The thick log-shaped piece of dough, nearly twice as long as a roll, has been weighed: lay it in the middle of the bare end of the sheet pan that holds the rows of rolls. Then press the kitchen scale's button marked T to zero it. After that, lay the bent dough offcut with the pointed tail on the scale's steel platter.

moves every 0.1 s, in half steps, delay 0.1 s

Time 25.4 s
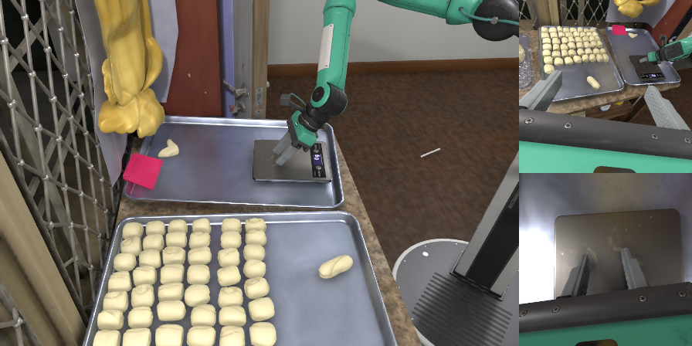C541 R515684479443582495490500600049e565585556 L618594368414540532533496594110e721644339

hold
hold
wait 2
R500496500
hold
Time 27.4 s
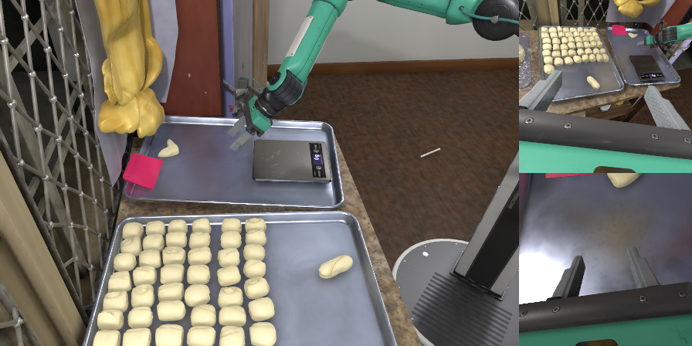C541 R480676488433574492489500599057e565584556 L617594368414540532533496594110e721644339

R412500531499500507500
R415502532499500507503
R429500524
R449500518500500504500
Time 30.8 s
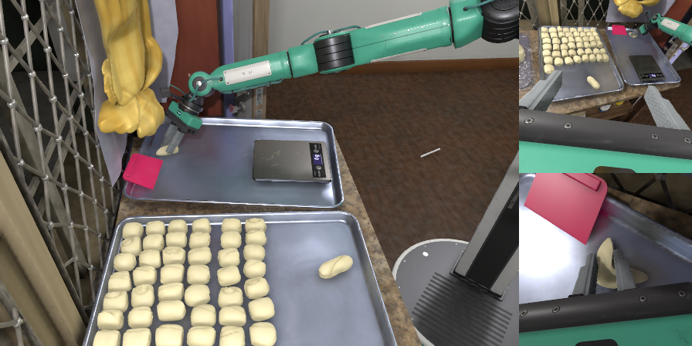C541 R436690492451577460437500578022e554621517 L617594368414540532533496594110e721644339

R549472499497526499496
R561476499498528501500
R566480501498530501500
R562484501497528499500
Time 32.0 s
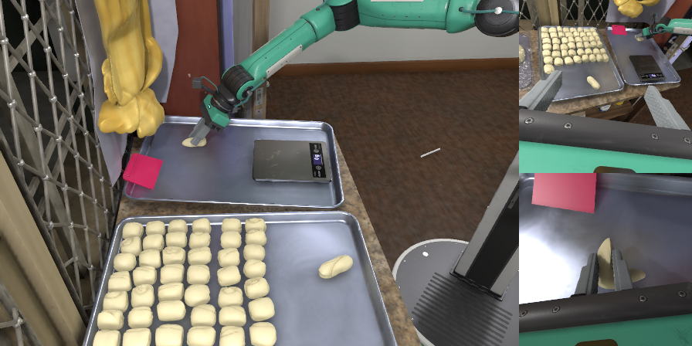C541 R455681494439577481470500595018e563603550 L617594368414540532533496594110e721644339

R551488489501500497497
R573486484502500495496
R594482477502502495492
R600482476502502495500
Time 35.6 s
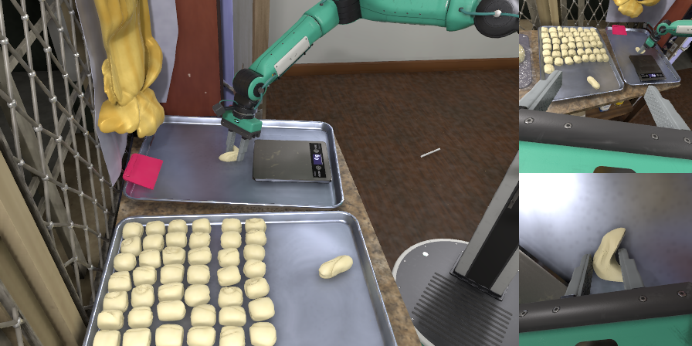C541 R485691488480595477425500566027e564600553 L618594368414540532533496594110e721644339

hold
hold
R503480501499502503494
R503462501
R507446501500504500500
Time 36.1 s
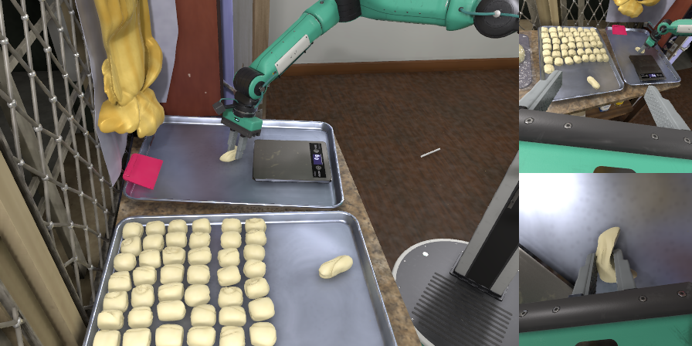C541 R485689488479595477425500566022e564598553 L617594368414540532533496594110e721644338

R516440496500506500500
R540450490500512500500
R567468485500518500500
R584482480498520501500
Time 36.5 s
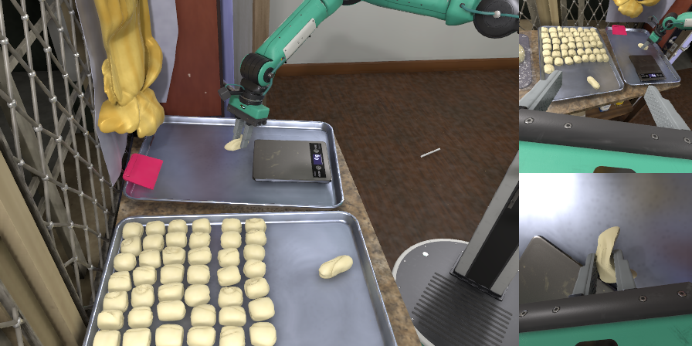C541 R489679487478595478429500570022e565587556 L618594368414540532533496594110e721644339

R594492477498520501500
R600498474497520499500
R593502475497520499500
R574514481498518501500
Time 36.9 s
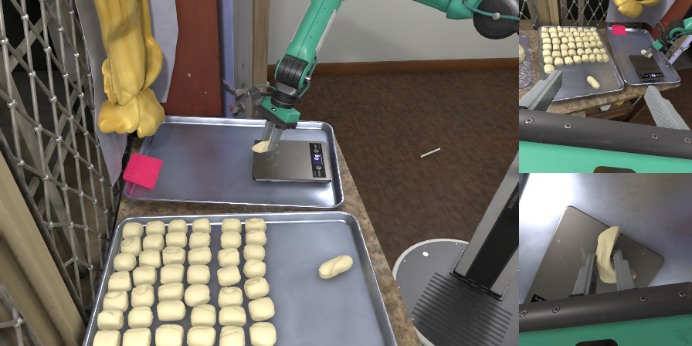C541 R510677481474595481442500581022e567573557 L618594368414540532533496594110e721644338

R552530488500514500500
R527534495
R508530498500502500529
R503516501500500500500
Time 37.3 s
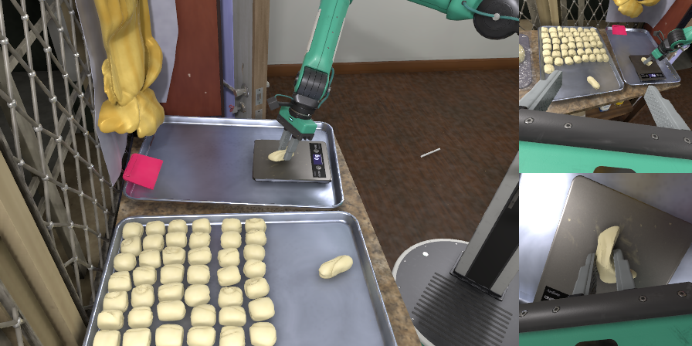C541 R519683479472595484449500586021e566575557 L618594368414540532533496594110e721644339

R504504500
hold
hold
hold
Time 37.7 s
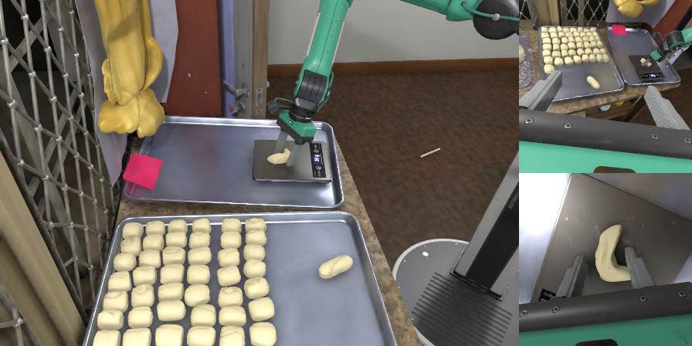C541 R519685479472595484449500586050e566578557 L618594368414540532533496594110e721644338

hold
R505474502500500500511
R509448504500500500530
R515426508498500501500
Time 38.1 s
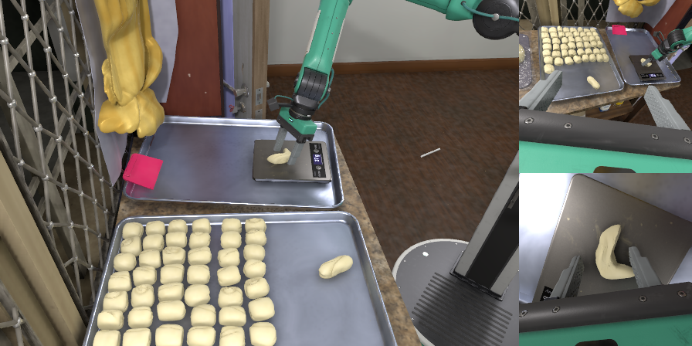C541 R520682479472595483449500586071e566576557 L617594368414540532533496594110e721644338

R522414511497500504519
R525410514
R525412514497500504511
R523426513497500504500
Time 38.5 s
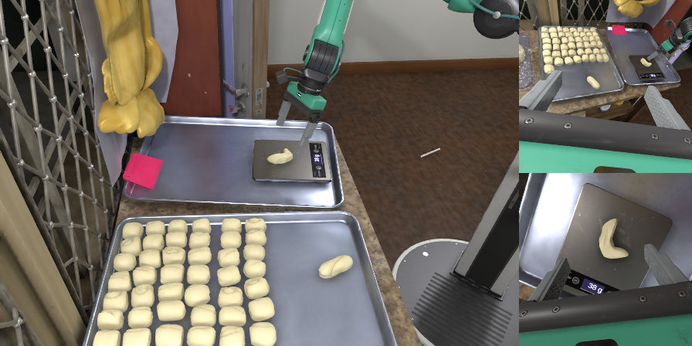C541 R524663481470594482449500586109e572557558 L618594368414540532533496594110e721644338

R519446510497500504500
R512470505
hold
hold
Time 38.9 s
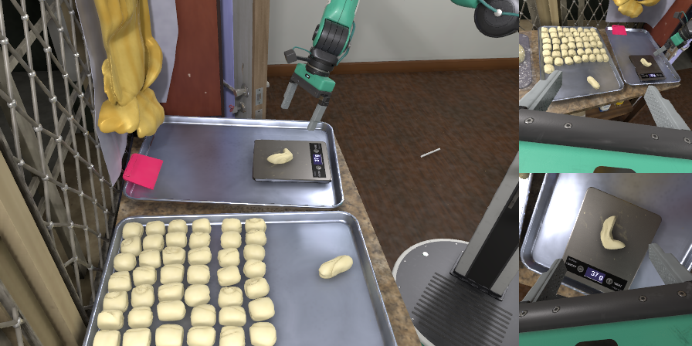C541 R527654483468593481449500586110e579544559 L618594368414540532533496594110e721644339

hold
hold
hold
hold
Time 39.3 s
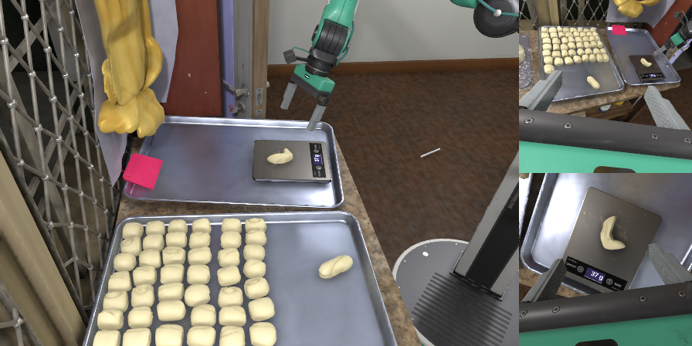C541 R526654483468593481449500586110e579544559 L617594368414540532533496594110e721644339

R503496501
hold
hold
R503498501
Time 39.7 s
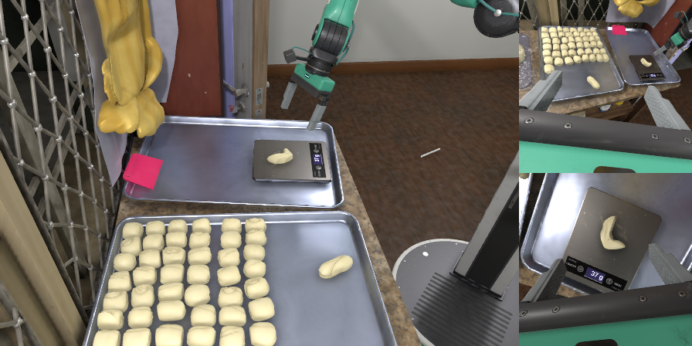C541 R527654483468593481449500586110e579544559 L618594368414540532533496594110e721644339

hold
hold
hold
hold
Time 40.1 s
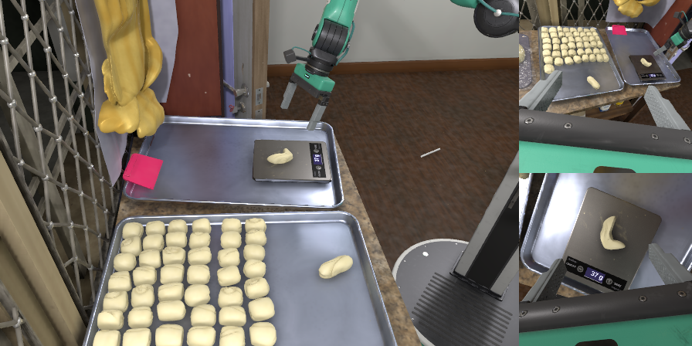C541 R526654483468593481449500586110e579544559 L618594368414540532533496594110e721644339

done
